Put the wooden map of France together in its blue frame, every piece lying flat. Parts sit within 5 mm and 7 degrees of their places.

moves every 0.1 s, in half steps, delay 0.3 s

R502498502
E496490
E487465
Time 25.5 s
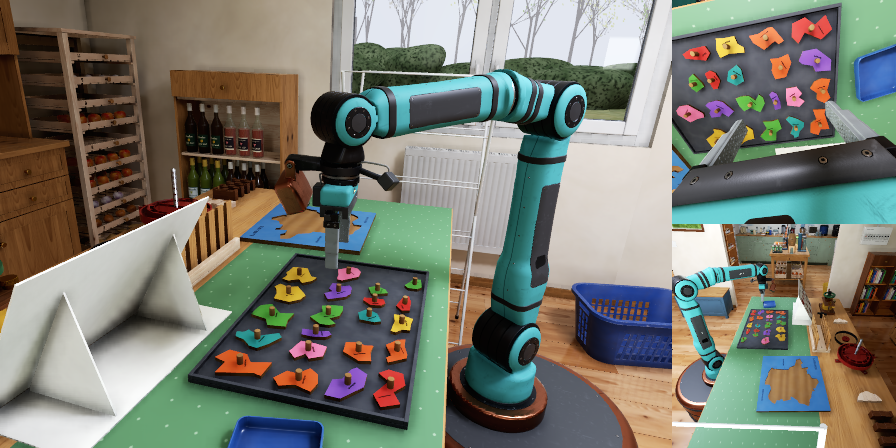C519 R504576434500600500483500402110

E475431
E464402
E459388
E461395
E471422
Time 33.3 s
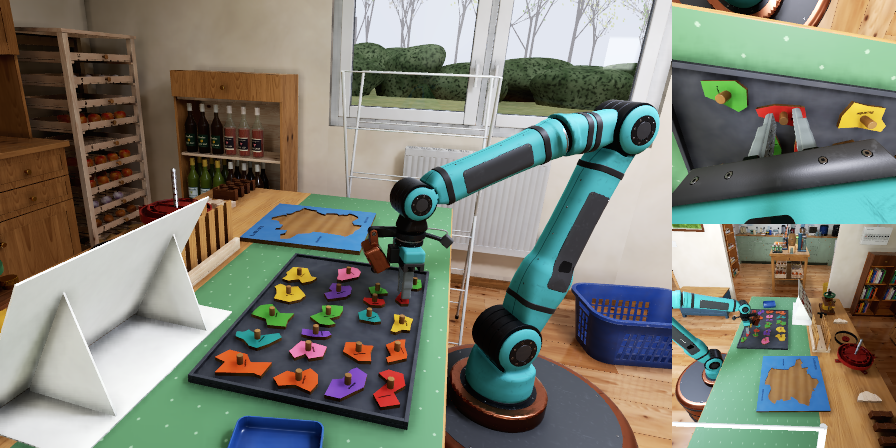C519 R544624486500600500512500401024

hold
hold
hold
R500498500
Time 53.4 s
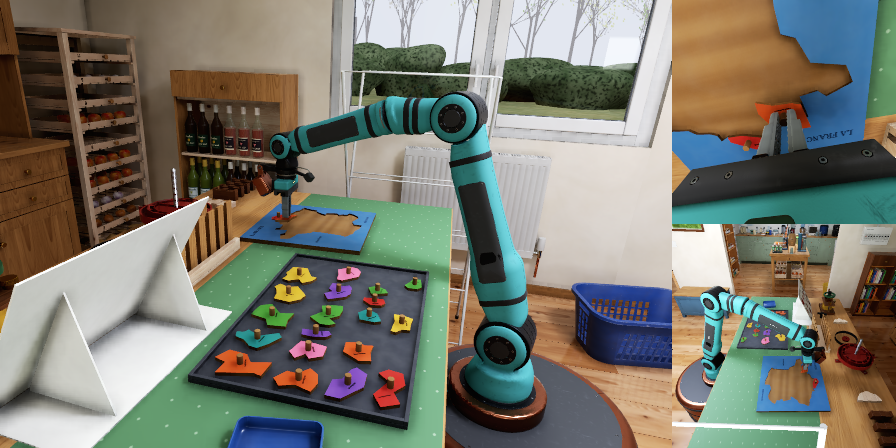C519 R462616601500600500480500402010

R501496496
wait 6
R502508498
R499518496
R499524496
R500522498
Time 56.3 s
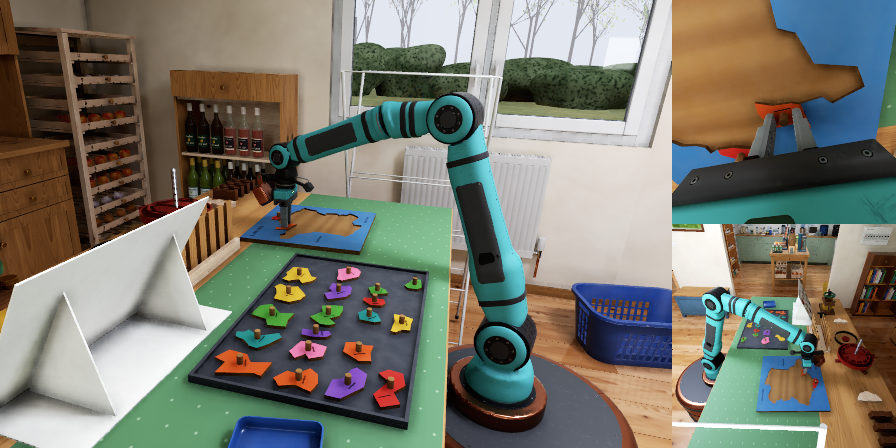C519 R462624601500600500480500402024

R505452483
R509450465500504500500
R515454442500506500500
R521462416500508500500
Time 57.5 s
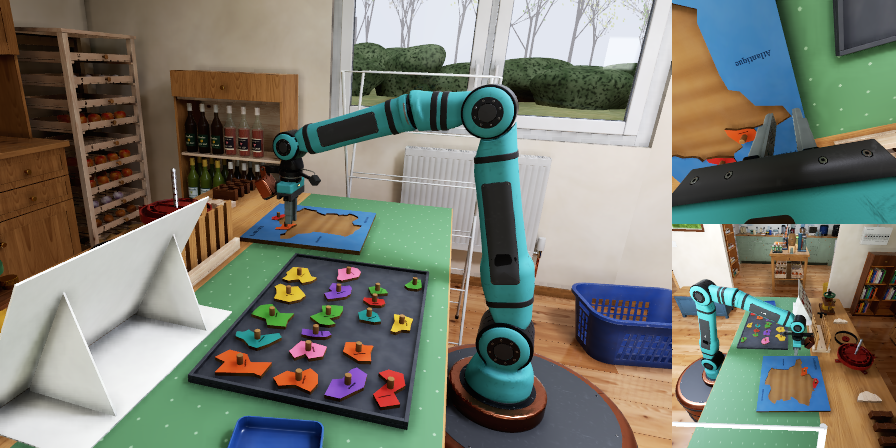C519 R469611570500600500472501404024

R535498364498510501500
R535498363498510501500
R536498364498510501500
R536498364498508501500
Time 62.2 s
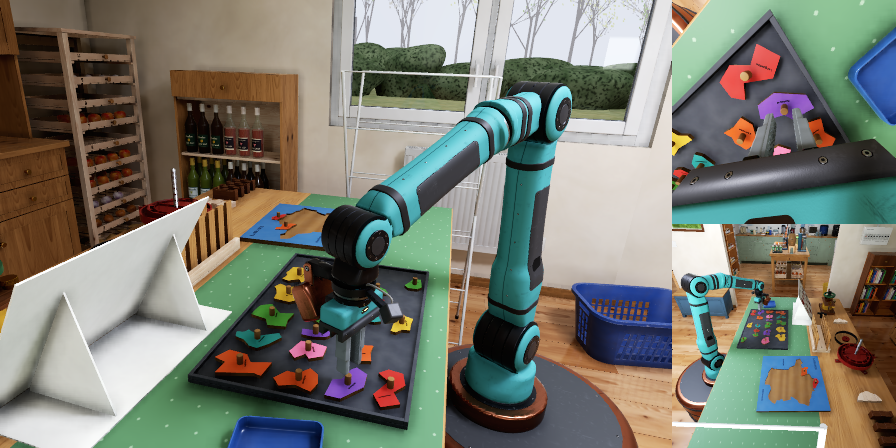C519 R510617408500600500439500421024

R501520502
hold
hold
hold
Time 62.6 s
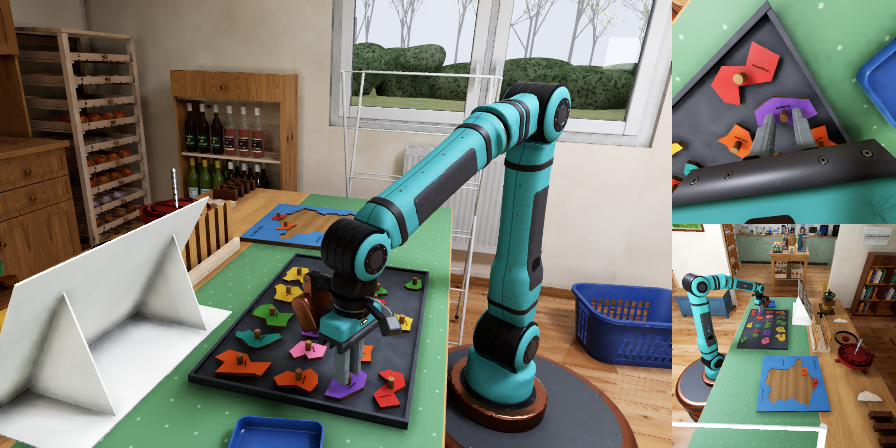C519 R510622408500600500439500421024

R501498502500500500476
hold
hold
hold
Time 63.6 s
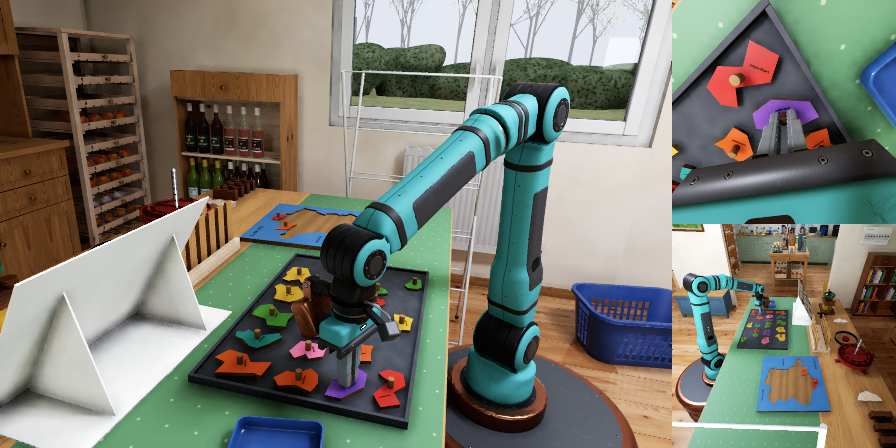C519 R510624408500600500439500421010

R491452544500496500500
R484460572500494500500
R479468596500492500500
R475476615500492500500
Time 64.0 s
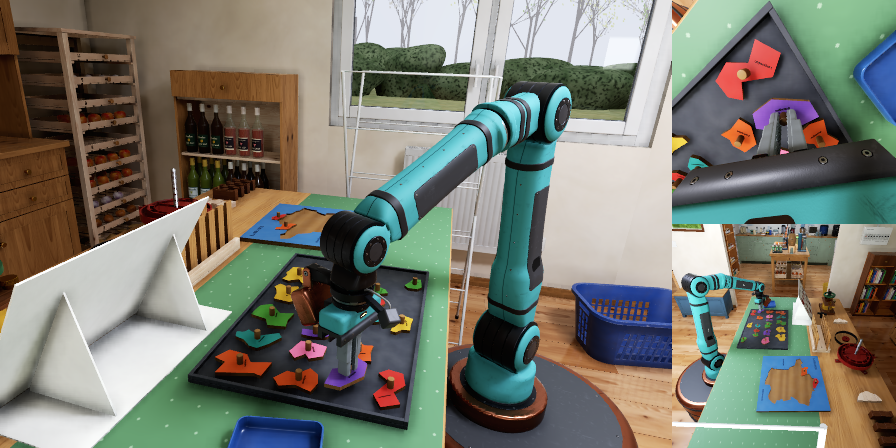C519 R509618410500600500440500420010

R472482626500490500500
R471492630501490502500
R470496631501490502500
R469498632503492501500
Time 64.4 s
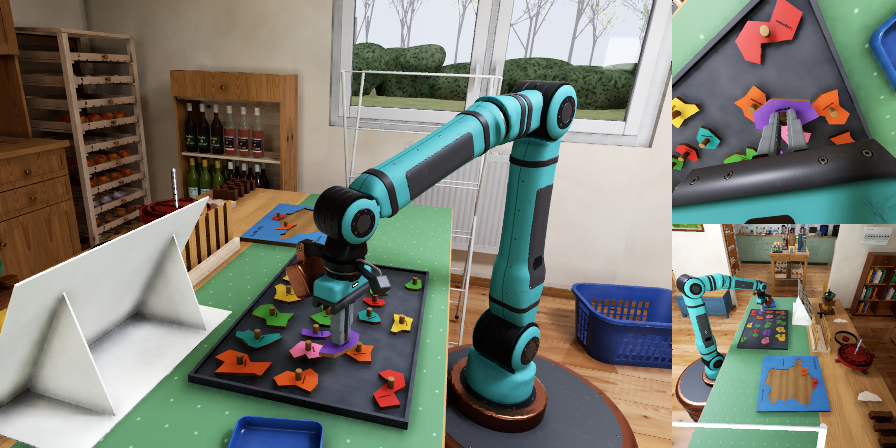C519 R506612424500600500443500418010

R470498632503492501500
R469498634503492501500
R470498634501490502500
R470498633501490502500
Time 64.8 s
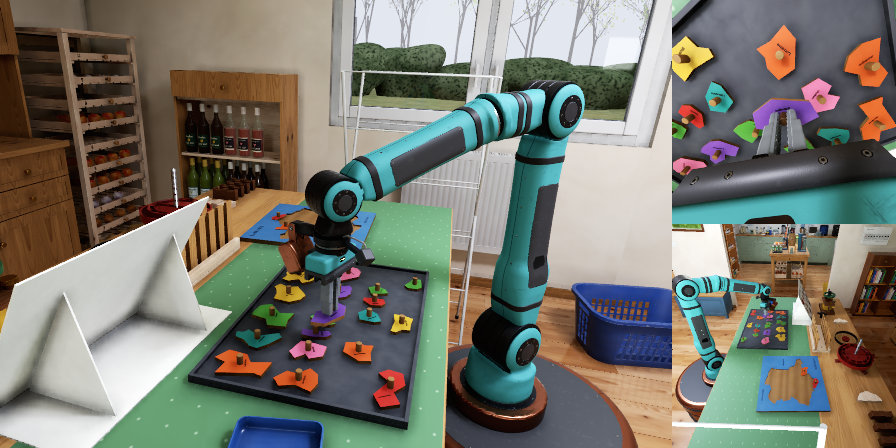C519 R500611447500600499448500415010

R471498633501490502500
R469498632503492501500
R468498634502492499500
R468498632502492499500
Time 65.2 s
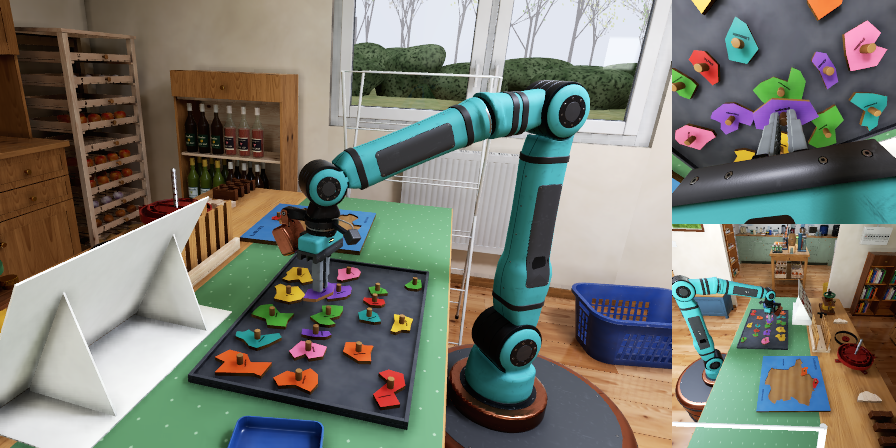C519 R495611470500600499453499412010

R469498633502490499500
R470498632503490501500
R468498633503490501500
R468498632501490502500
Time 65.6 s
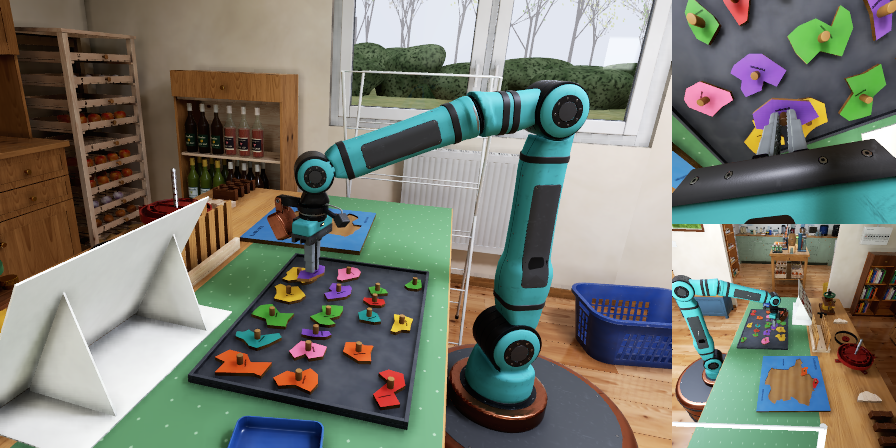C519 R489611493500600499457500410010

R469498632501490502500
R469500631502492499500
R467500633502492499500
R468500633502492499500
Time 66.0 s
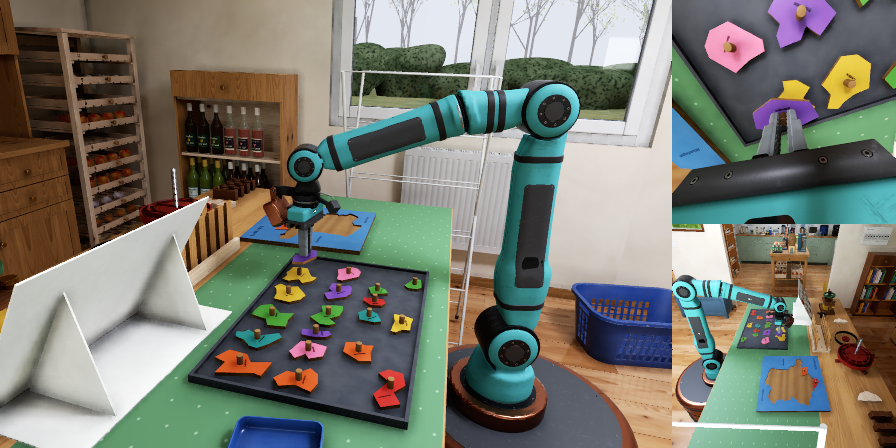C519 R483611516500600500463500407010

R469498632503490501500
R470498633503490501500
R468498633503490501500
R467498631500492500500
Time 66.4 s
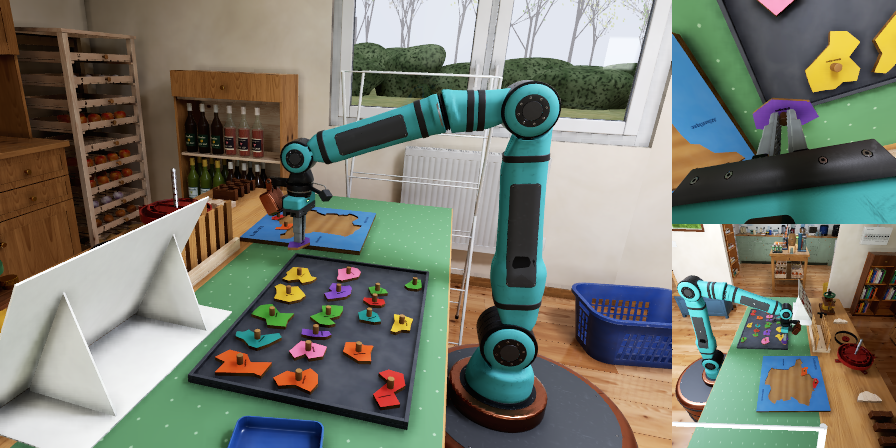C519 R478611538500600499467499405010

R469500628500492500500
R473502618502492499500
R476504602502490499500
R481508579502492500500
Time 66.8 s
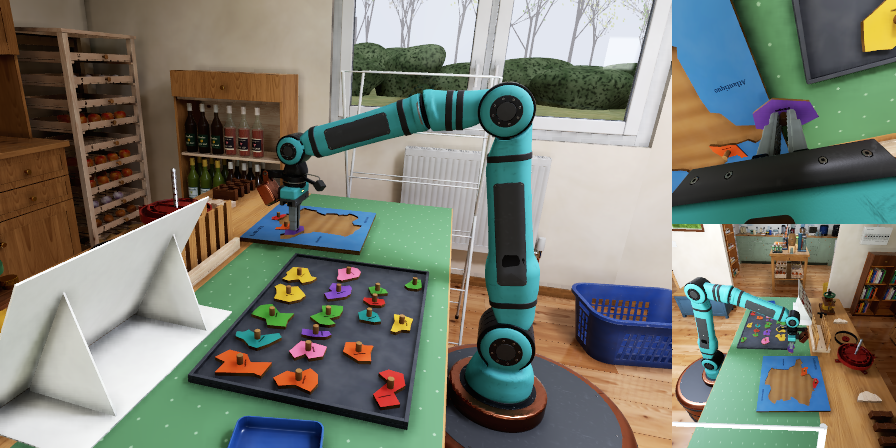C519 R472611562500600500473500404010

R487512557502494500500
R493514534502496502500
R496516519
R497514507
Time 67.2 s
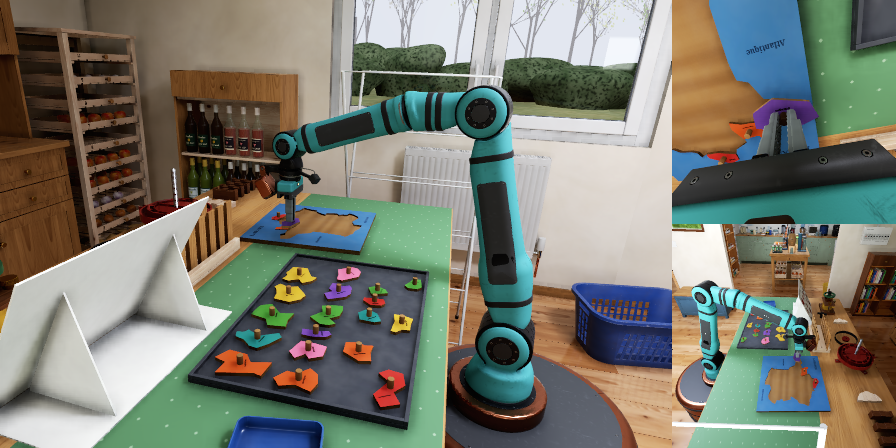C519 R467612580500600500478500402010

R500512502
R502506498
hold
hold
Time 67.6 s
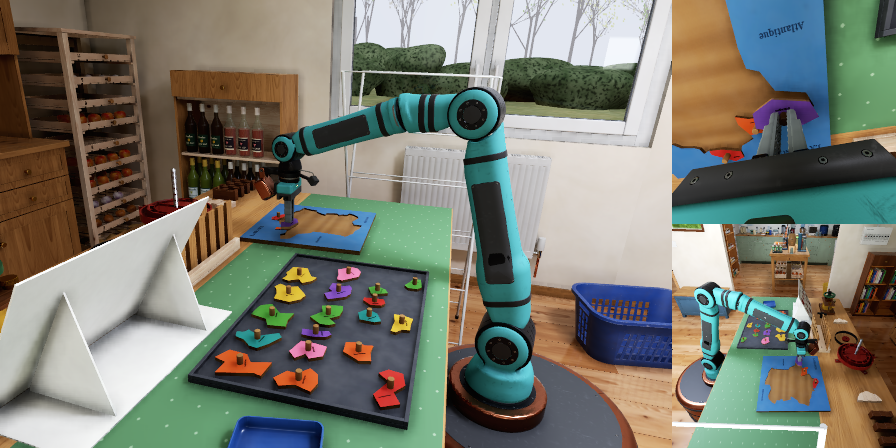C519 R466615585500600500480500402010

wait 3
R501498496
hold
hold
R502496498
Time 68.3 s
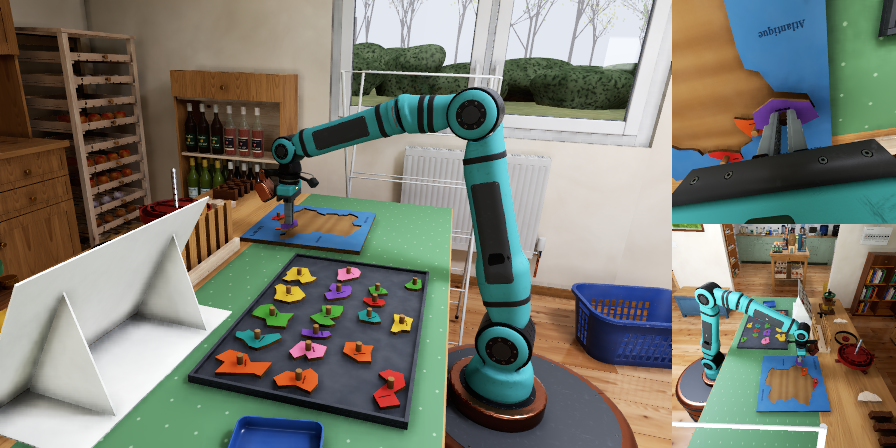C519 R466616585500600500480500402010

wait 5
R502508498
R502516498
R502524498
R500522498
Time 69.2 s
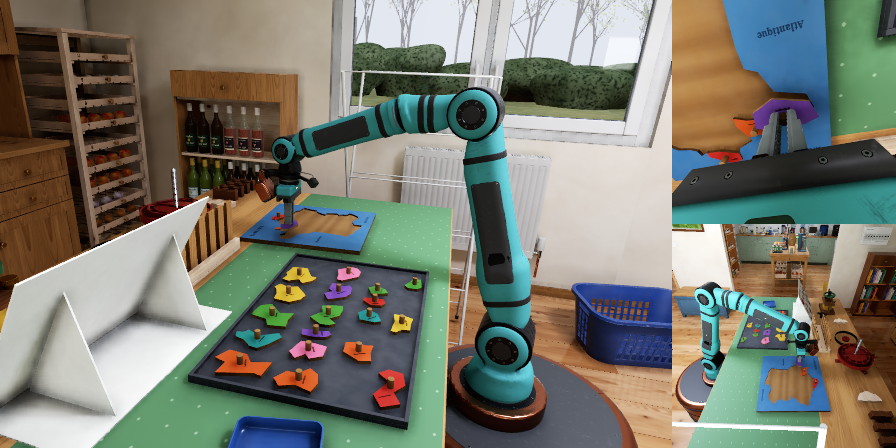C519 R466616585500600500480500402010

R502518498
R502512498
R502510500
R502508500
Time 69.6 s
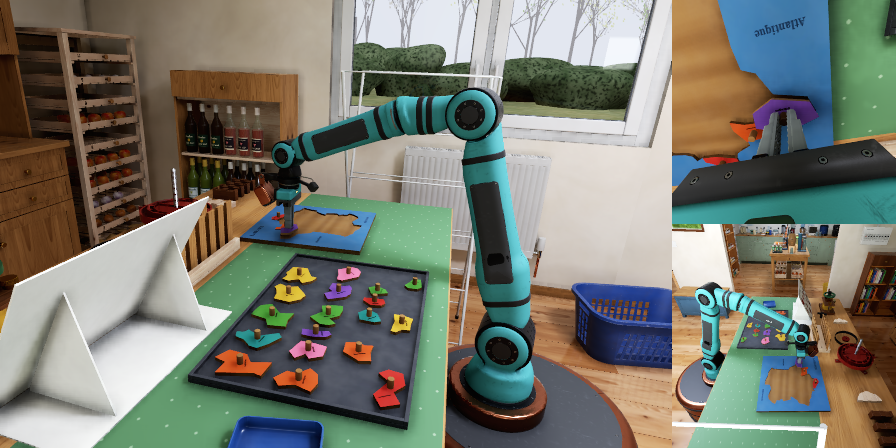C519 R466620585500600500480500402010

R500508498
R500506498
R500504498
R502502498
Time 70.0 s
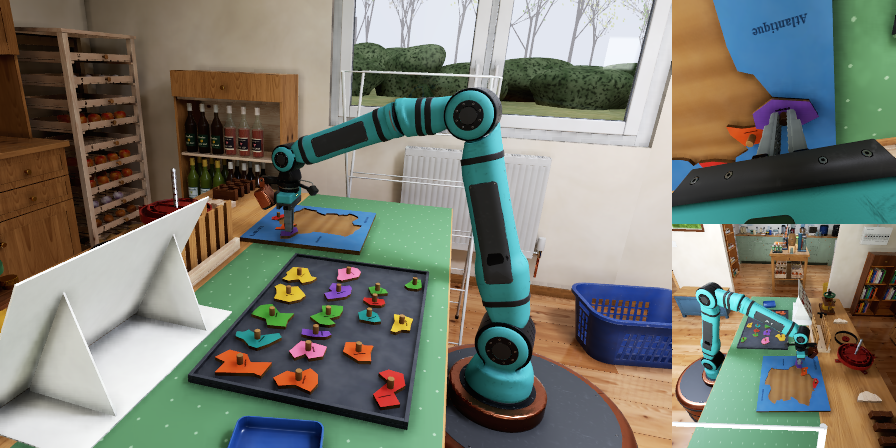C519 R466623585500600500480500402010

hold
hold
R502498498500500500514
hold
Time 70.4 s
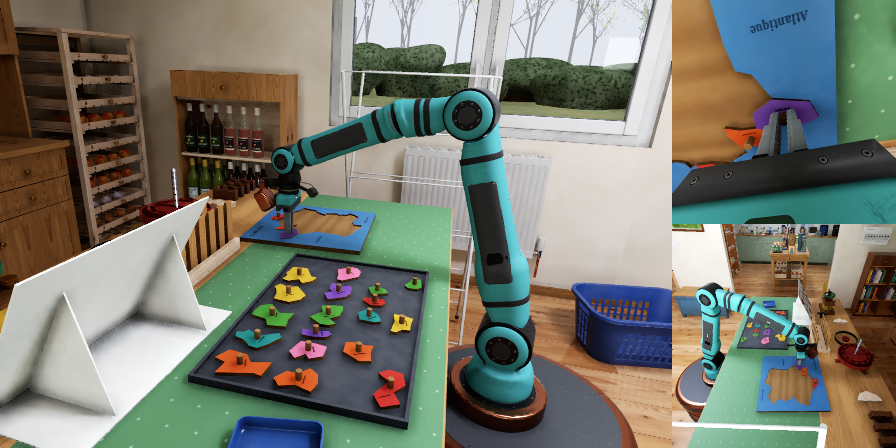C519 R466624585500600500480500402010

hold
hold
hold
R502492498
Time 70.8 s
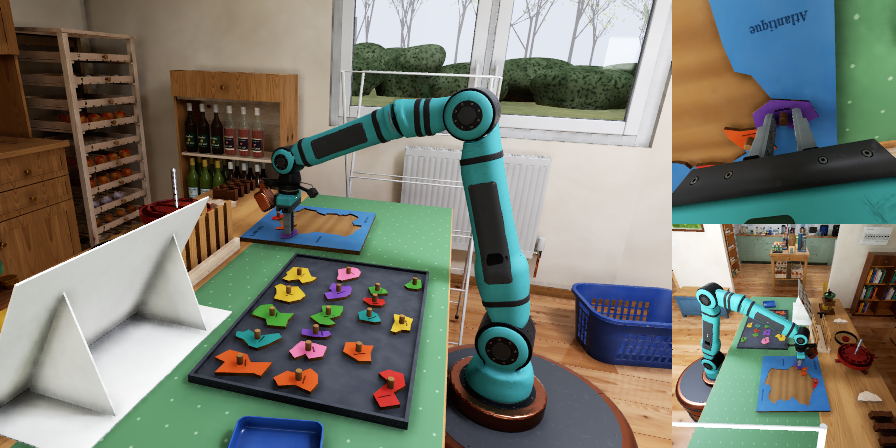C519 R466624585500600500480500402024

R502484498
R503468495
R504456491500502500500
R510450478500508500500
R518452457500512500500
R530458432500518500500
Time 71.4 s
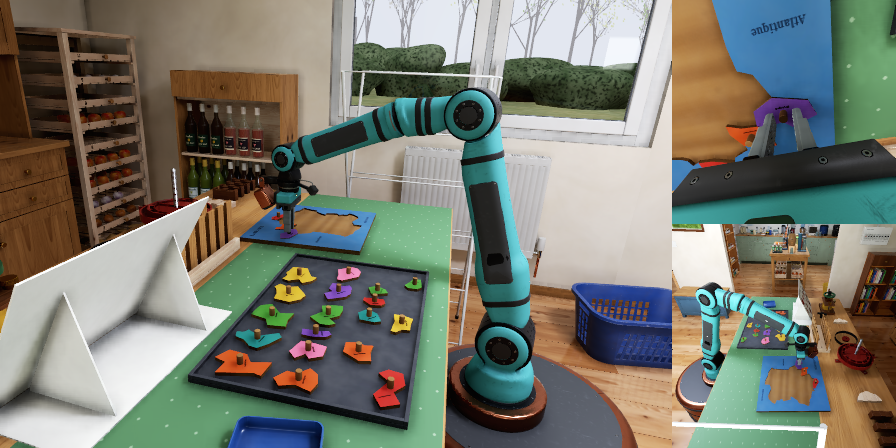C519 R466621585500600500480500402024

R540466410500522500500
R549476389500524500500
R552484377500524500500
R554490371500524500500
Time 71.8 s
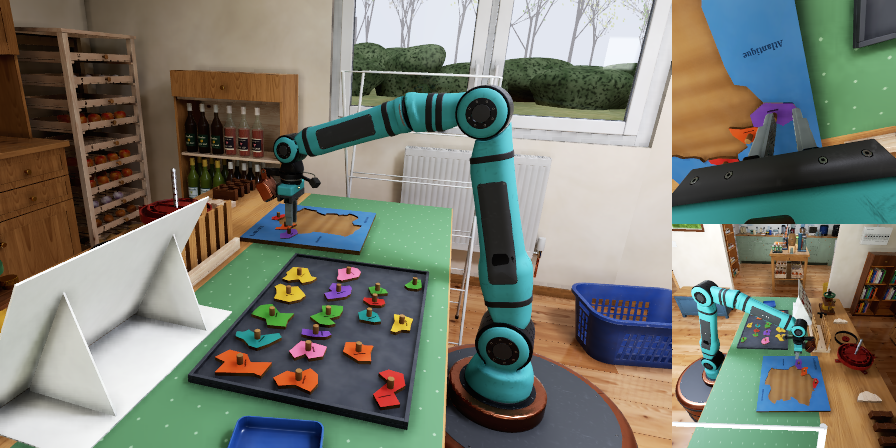C519 R469614577500600500472500404024

R554494371500524500500
R555498371498524501500
R555498371498524501500
R556498371498526501500
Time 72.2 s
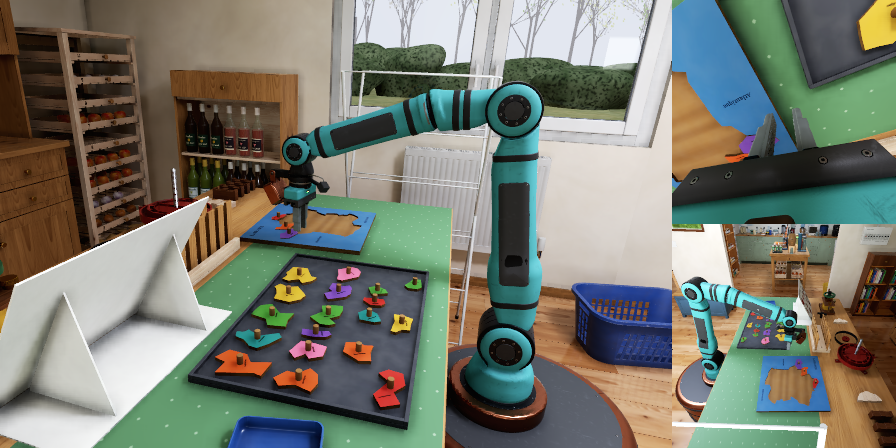C519 R478611556500600501458501409024

R557498370499526498500
R555498370499524498500
R555498372499524498500
R556498371498524501500
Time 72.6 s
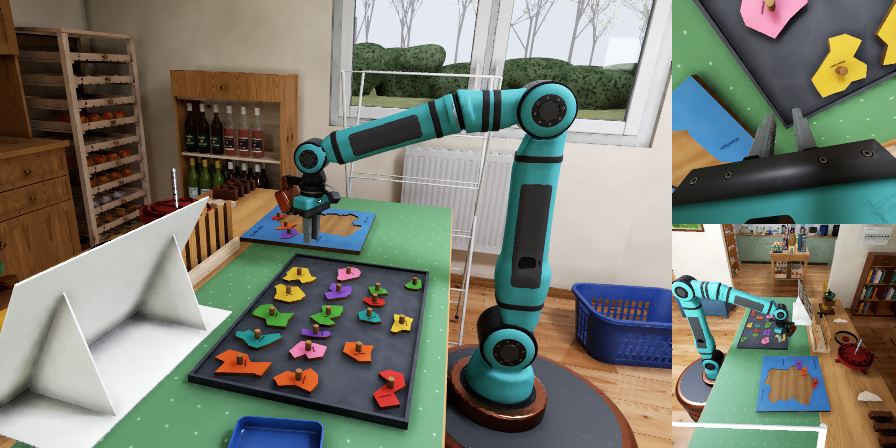C519 R487611533499600501445500417024

R555498374498524501500
R549500386497524500500
R542504401497524500500
R531510424497522500500
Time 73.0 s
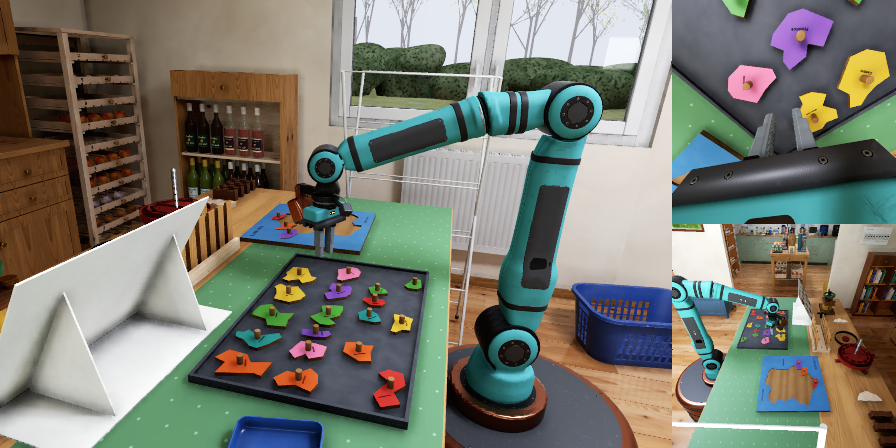C519 R497611511500600501433501426024

R525514444499516499500
R516516466498510499500
R509516479
R505514491499504502500
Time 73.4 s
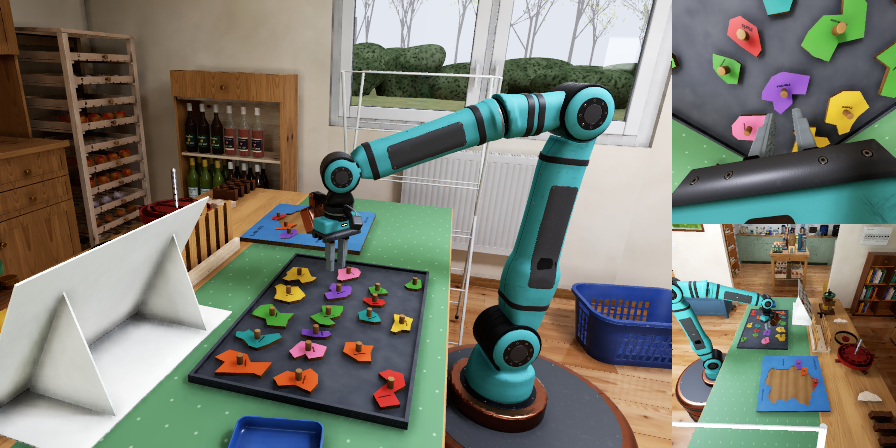C519 R504612494500600501423500436024

R502512497
hold
hold
hold
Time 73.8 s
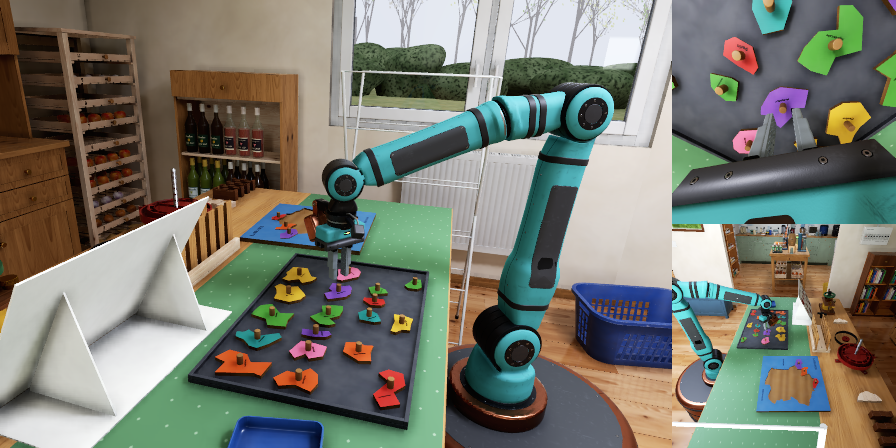C519 R505615491500600500421500439024

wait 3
R502498501
hold
hold
R502512501
R503524500
R504532501
R503532500
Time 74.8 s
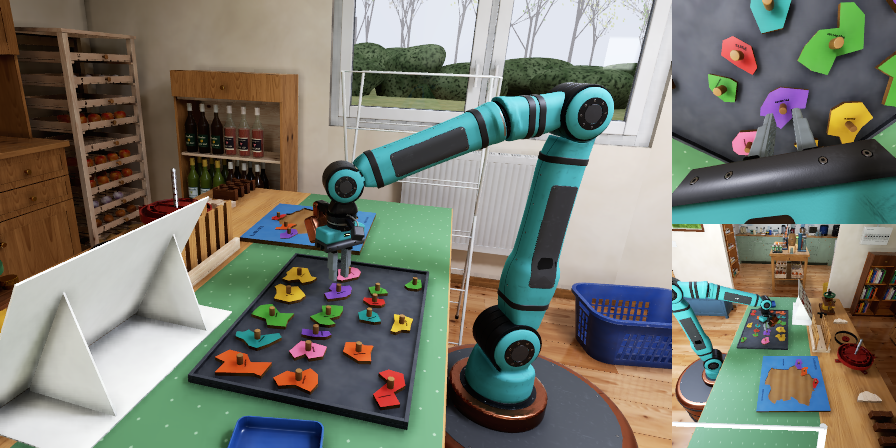C519 R505616491500600500421500439024

R502526501
R502520501
R502510501
hold
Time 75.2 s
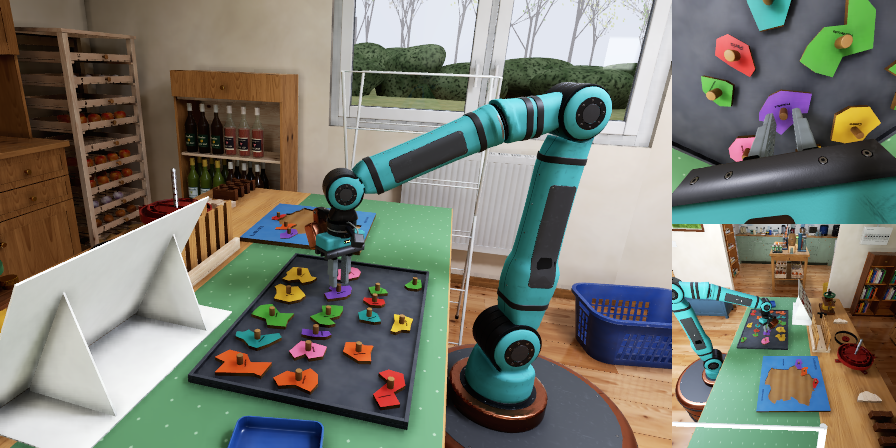C519 R506621491500600500421500439024

hold
hold
R503498500500500500476
hold
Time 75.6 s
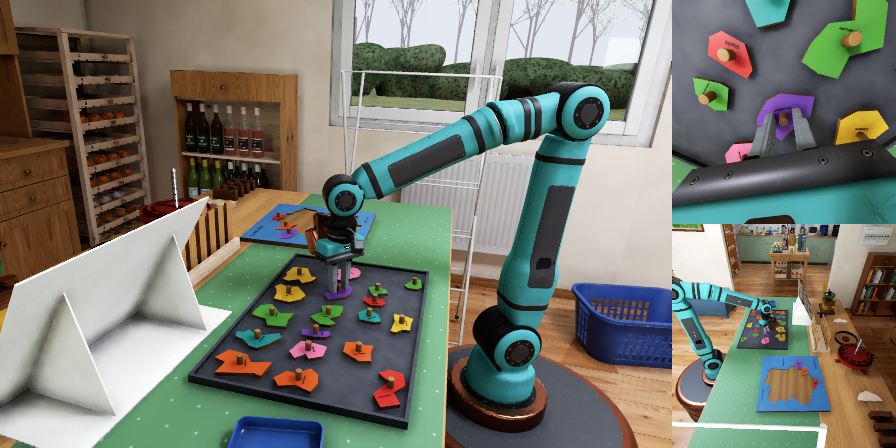C519 R506624491500600500421500439024

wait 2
R500496500
R500490500
R502478501500498500500
R502462504
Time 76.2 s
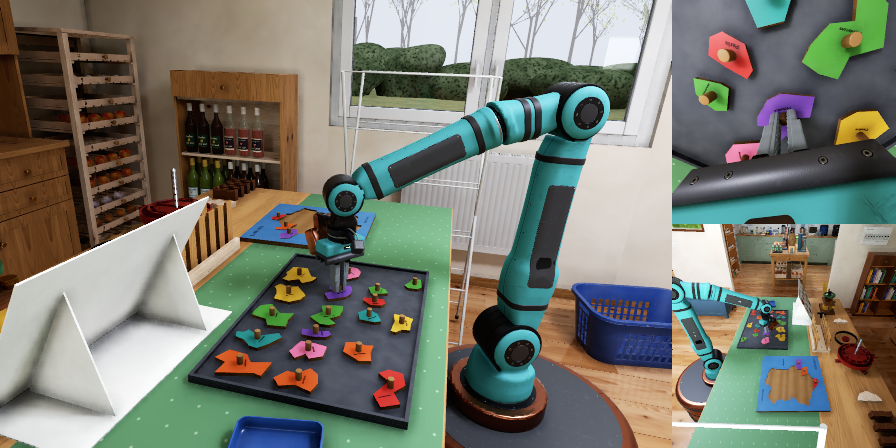C519 R506624491500600500421500439010

R503452515500496500500
R504452534500494500500
R507456559500490500500
R508464586500486500500
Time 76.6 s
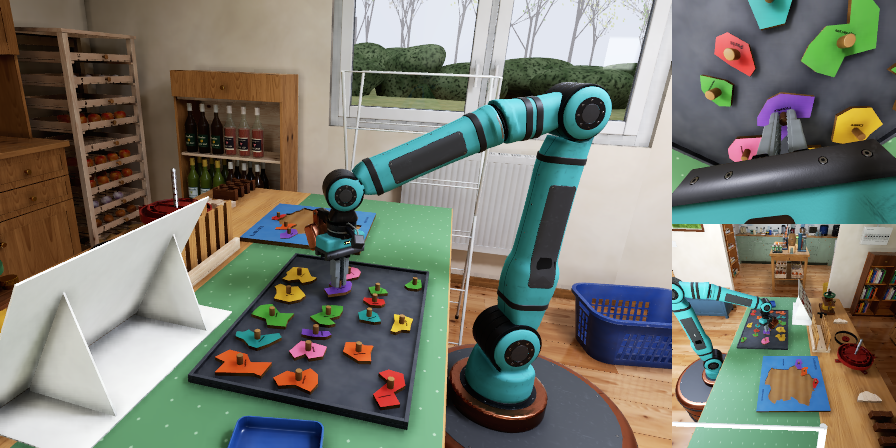C519 R506620491500600500421500438010

R510472607500484500500
R510482620500482500500
R511488627503482500500
R512494629503482500500
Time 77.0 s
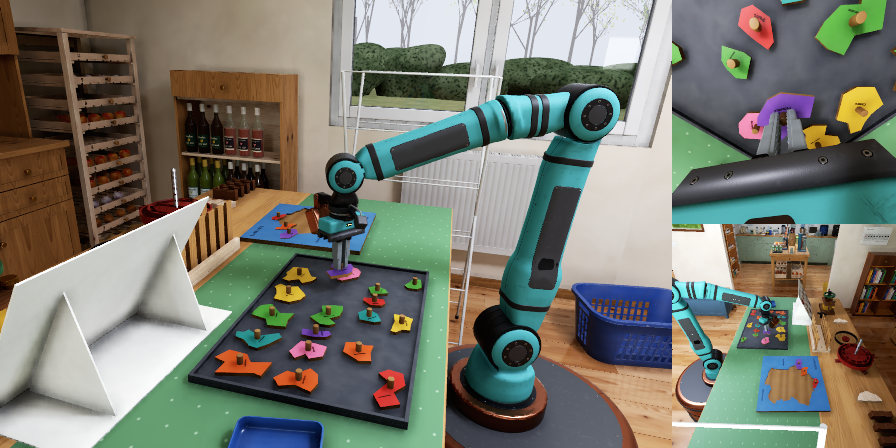C519 R506613502500600499426500433010

R512498630503484500500
R511500629503484500500
R510498630503484500500
R510498630503482500500
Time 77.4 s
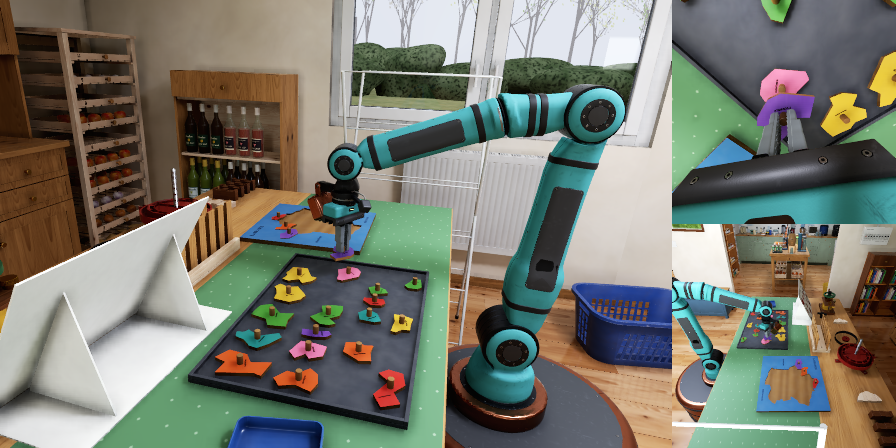C519 R508611524500600499433499426010

R511498632502482499500
R512500632502482499500
R511500630502482499500
R510500629503482501500
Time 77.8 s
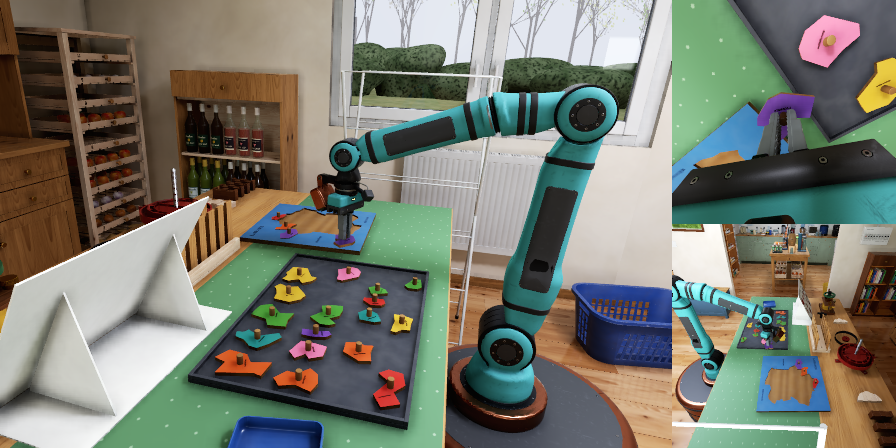C519 R509611546500600499441499419010

R510498628503484501500
R510498629503484501500
R511498629500484500500
R511500630500482500500
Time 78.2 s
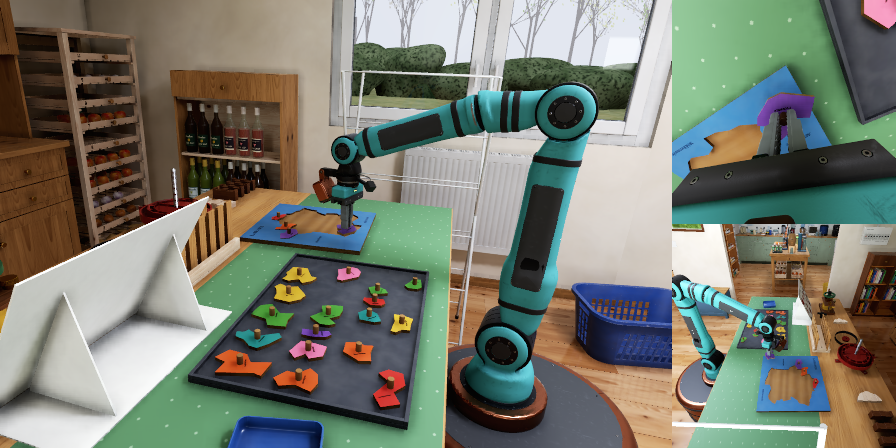C519 R511611569500600499450500413010

R512500631502482499500
R510500630502482499500
R510498629502482499500
R509498628502482499500
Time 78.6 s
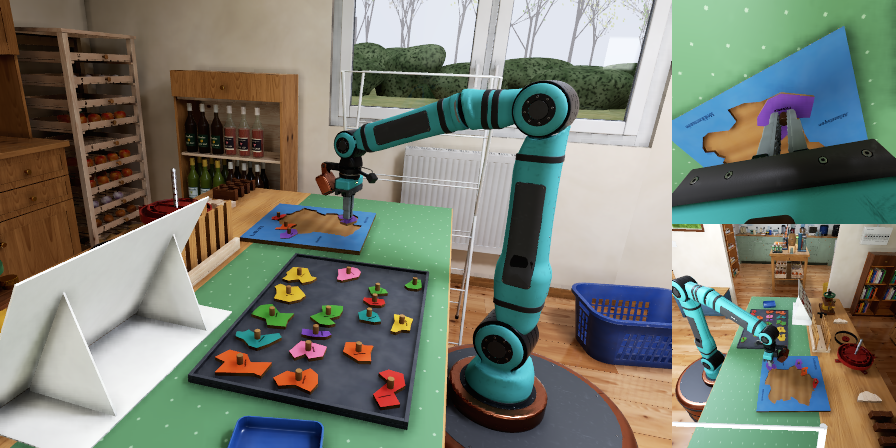C519 R513611591500600499459499409010

R509500622502484499500
R508504611502484499500
R507506590502484499500
R507510569502486501500
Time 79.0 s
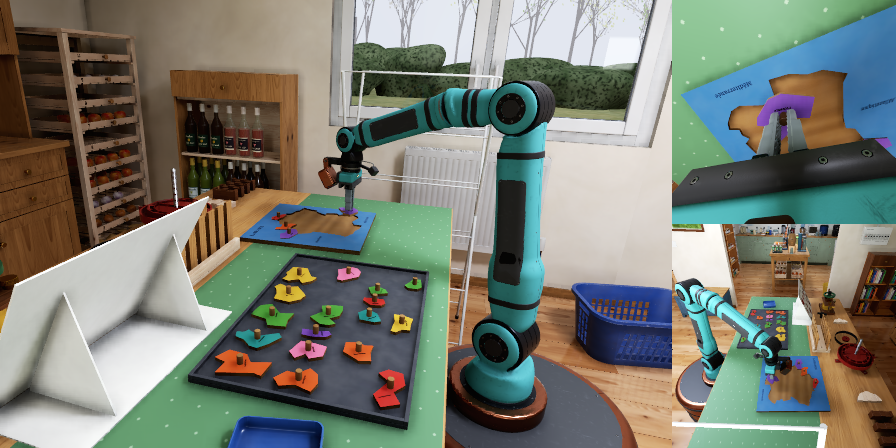C519 R514611614500600499469499405010

R505512544
R504514526500494500500
R501516512
R501514504500498500500
